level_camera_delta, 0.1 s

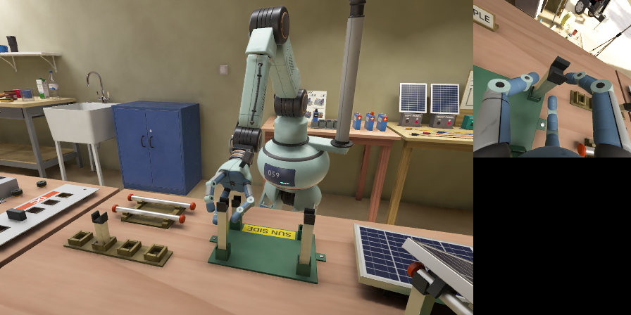R -32 305 499, -26 48 -83, -95 1 31, 47, tips 0 -32 147, 27 16 146, -26 16 146. Base. Camera 416, 0 32 95, 100 -1 0

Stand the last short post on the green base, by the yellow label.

R501499503500500500501t500500499i500500500m500500500 B500500500
